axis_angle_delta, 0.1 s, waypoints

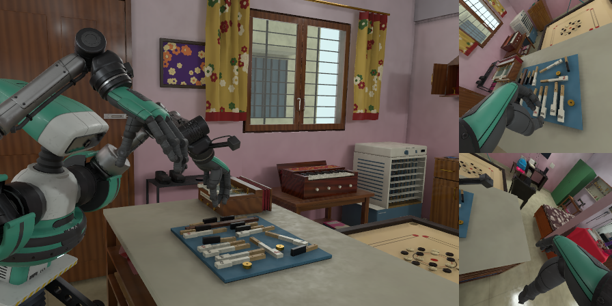R 482 -240 359, 0 0 -100, 100 0 0, 96, tips 15 -12 123, 21 106 124, 4 106 125, -13 107 122, -28 104 102. L 537 85 207, 1 0 -100, -27 -96 -1, 19, tips 15 -30 124, 23 -64 125, 6 -64 125, -10 -40 66, -21 -39 59. Base. Camera 740 -854 466, -18 97 -13, 98 19 2

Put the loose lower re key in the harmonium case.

right position: 0.0 0.0 0.0
left position: 0.0 0.0 0.0; gripper: 2.0; thumb: 0.0 0.0 0.0; middle: 0.0 -0.1 0.0; ring: 0.0 0.0 0.0; little: 0.0 0.0 -0.1
base: 1.4 -1.3 4.3
